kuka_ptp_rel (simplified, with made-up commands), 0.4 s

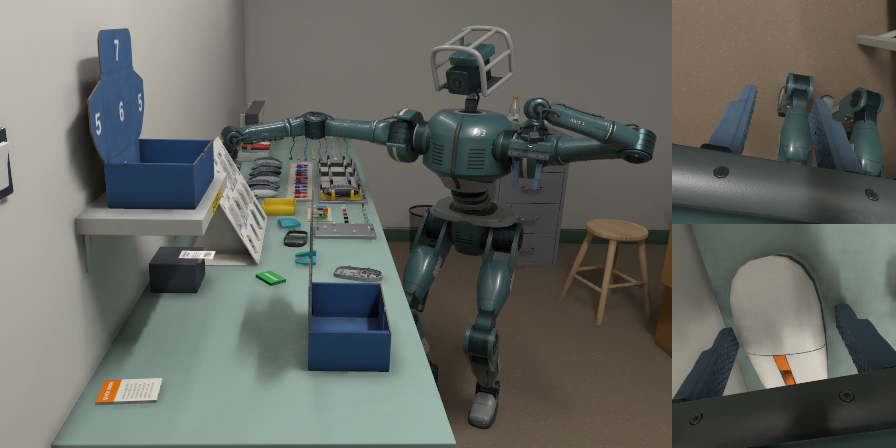R joints 111 81 -123 44 -89 72 -70, 343 -791 25, 5 -26 -96, -54 80 -25, 82. L joints 123 72 -88 135 115 -102 66, 299 259 192, 14 0 -99, 1 -100 0, 45. Torso joints 268. Base. Camera 2125 637 627, -84 -45 -30, -48 88 2

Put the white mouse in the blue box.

R: PTP_REL {A1 0.10, A2 0.01, A3 0.07, A4 0.09, A5 -0.13, A6 0.14, A7 0.14}
R: GRIP(74.3)
